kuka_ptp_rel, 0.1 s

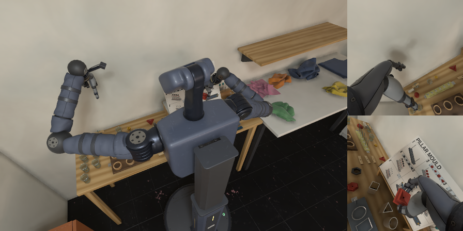R joints 13 54 0 132 65 -87 8, 429 -272 277, 0 1 -100, 87 50 0, 41, tips 16 20 124, 24 75 125, 7 75 125, -10 43 56, -22 42 51. L joints 91 65 -53 106 77 -98 35, 515 343 499, 0 0 -100, -100 0 0, 96, tips 15 12 123, 24 -105 124, 6 -106 125, -10 -40 66, -21 -39 60. Torso joints 792. Base. Camera -391 226 1097, 66 -22 -72, -39 -92 -8

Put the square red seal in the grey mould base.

R: PTP_REL {A1 0.16, A2 -0.12, A3 -0.31, A4 0.06, A5 -0.22, A6 -0.03, A7 0.16}
R: GRIP(25.4)
SET_base({forward 0.0, left 0.0, turn_left -0.19})
